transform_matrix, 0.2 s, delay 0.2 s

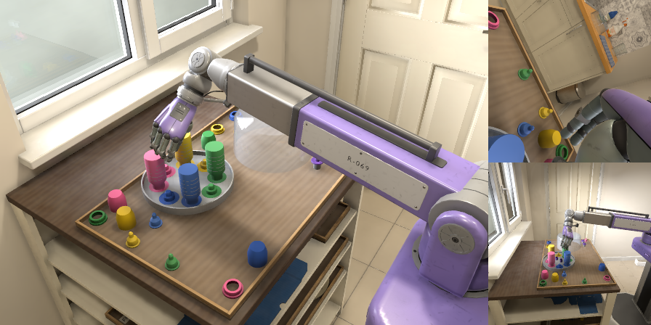R 722 34 196, 36 7 -93, -22 97 -2, 23, tips 15 28 122, 21 66 123, 4 66 123, -13 68 120, -27 69 108. Base. Camera 37 669 856, 47 -64 -61, -82 -57 -3
matrix: -0.906 -0.222 0.361 0.722 -0.212 0.975 0.066 0.034 -0.367 -0.017 -0.930 0.196; gripper: 0.023; thumb: 0.015 0.028 0.122; index: 0.021 0.066 0.123; middle: 0.004 0.066 0.123; ring: -0.013 0.068 0.120; little: -0.027 0.069 0.108
base: 0.000 0.000 0.000

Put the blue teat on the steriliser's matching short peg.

matrix: -0.926 -0.369 0.085 0.731 -0.368 0.929 0.028 0.094 -0.089 -0.005 -0.996 0.148; gripper: 0.024; index: 0.021 0.067 0.123; middle: 0.004 0.067 0.122; little: -0.027 0.070 0.108
